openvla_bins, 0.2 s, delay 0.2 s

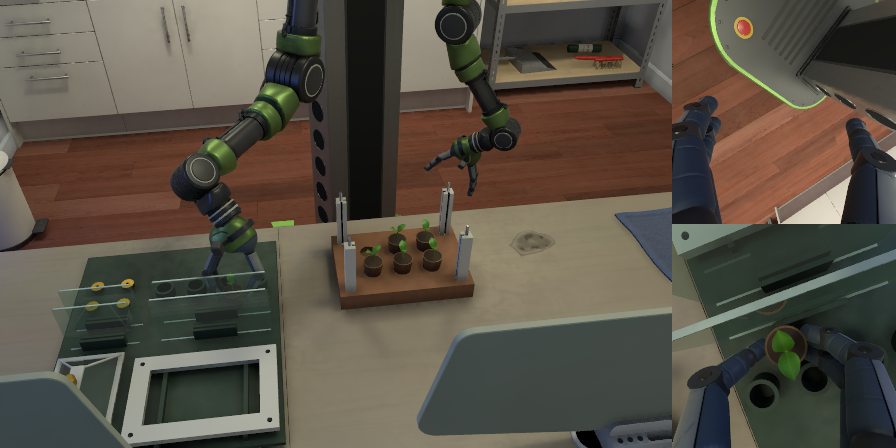R -197 132 1191, -3 96 29, -99 -7 13, 30, tips 0 -23 145, 12 24 146, -12 24 146. L 349 -139 1870, -29 65 70, -87 -49 10, 126, tips 0 75 145, 12 -74 147, -12 -74 147. Base. Camera 1640, -3 -78 -63

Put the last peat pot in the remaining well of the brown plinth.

134 113 120 128 132 131 30 128 128 128 128 128 128 128 128 128 128 128 128 128 128 128 255 128 128 128 128 128 128 128 128 128 128 128 128
